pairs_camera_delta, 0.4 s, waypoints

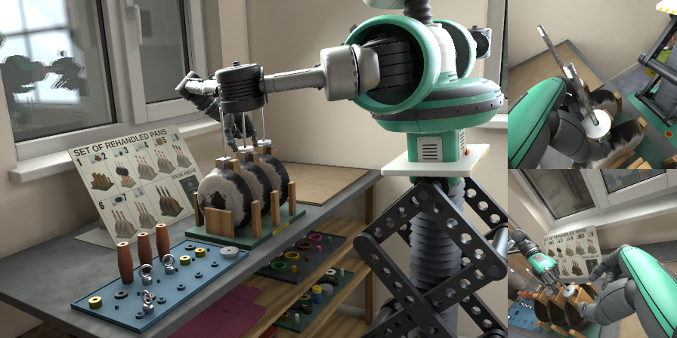R 192 -271 1450, -47 67 -58, -82 -10 56, 21, tips 14 22 125, 15 72 126, 6 43 74, -10 40 66, -22 39 59. L -25 -68 1302, 33 94 -5, -73 22 -65, 40, tips 15 -9 124, 15 -84 125, 6 -43 74, -10 -40 66, -21 -39 60. Base. Camera 490, -6 -97 -25

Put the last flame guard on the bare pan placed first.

R: position x=+0 y=+0 z=+0 thumb thumb_x=+0 thumb_y=+0 thumb_z=+0 index index_x=+0 index_y=+0 index_z=+0 middle middle_x=+0 middle_y=+0 middle_z=+0 ring ring_x=+0 ring_y=+0 ring_z=+0 little little_x=+0 little_y=+1 little_z=+0 | L: position x=-12 y=-110 z=-43 grip=+1 thumb thumb_x=+0 thumb_y=+0 thumb_z=+0 index index_x=+0 index_y=+0 index_z=+0 middle middle_x=+0 middle_y=+0 middle_z=+0 ring ring_x=+0 ring_y=+0 ring_z=+0 little little_x=+0 little_y=+0 little_z=+0 | base forward=+0 left=+0 turn_left=+0.0
